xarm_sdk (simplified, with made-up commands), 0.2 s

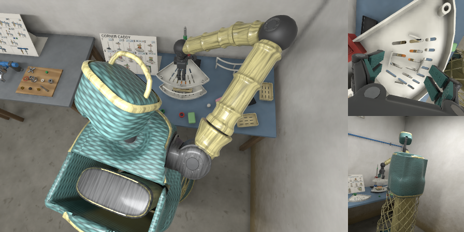R 618 9 256, 4 1 -100, -98 -18 -4, 104. Base. Camera -36 -225 1297, 31 17 -94, 32 -94 -6
arm.set_servo_cartesian([618.2, 8.5, 255.7, -177.7, -0.1, -79.4])
arm.set_gripper_position(788)
base.move(0.0, 0.0, 0.0)

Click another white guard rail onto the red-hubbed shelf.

arm.set_servo_cartesian([625.2, -0.6, 281.5, -178.0, -0.5, -79.4])
arm.set_gripper_position(484)
